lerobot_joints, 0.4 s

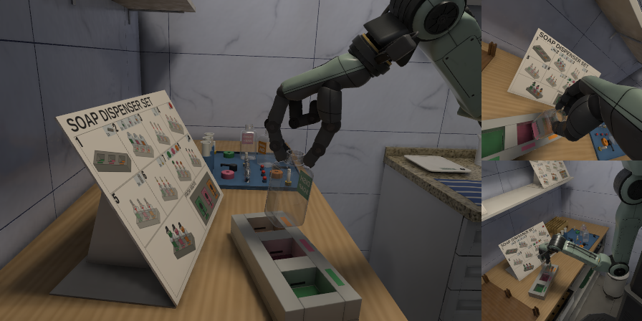R joints -52 -8 128 -35 -92 45, 412 243 203, 11 -1 -99, 99 -5 11, 24, tips 19 34 149, 31 78 150, 8 77 150, -14 51 67. Torso joints 769. Base. Camera 295 766 341, 36 -89 -28, -92 -39 4
{"j1.pos": -52.1, "j2.pos": -7.6, "j3.pos": 128.3, "j4.pos": -34.8, "j5.pos": -92.1, "j6.pos": 44.6, "grip.pos": 21, "thumb_x.pos": 19.2, "thumb_y.pos": 34.2, "thumb_z.pos": 148.6, "index_x.pos": 30.8, "index_y.pos": 77.6, "index_z.pos": 149.7, "middle_x.pos": 7.6, "middle_y.pos": 76.8, "middle_z.pos": 149.7, "ring_x.pos": -13.7, "ring_y.pos": 51.0, "ring_z.pos": 67.4, "t1.pos": 769.3, "forward.pos": 0.0, "left.pos": 0.0, "turn_left.pos": 0.0}

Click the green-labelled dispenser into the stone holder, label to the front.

{"j1.pos": -68.6, "j2.pos": -0.6, "j3.pos": 120.9, "j4.pos": -43.8, "j5.pos": -102.9, "j6.pos": 59.6, "grip.pos": 8, "thumb_x.pos": 18.2, "thumb_y.pos": 41.2, "thumb_z.pos": 146.6, "index_x.pos": 30.4, "index_y.pos": 74.9, "index_z.pos": 148.9, "middle_x.pos": 8.4, "middle_y.pos": 73.5, "middle_z.pos": 148.0, "ring_x.pos": -13.7, "ring_y.pos": 51.5, "ring_z.pos": 67.4, "t1.pos": 769.3, "forward.pos": 0.1, "left.pos": 0.0, "turn_left.pos": 0.0}
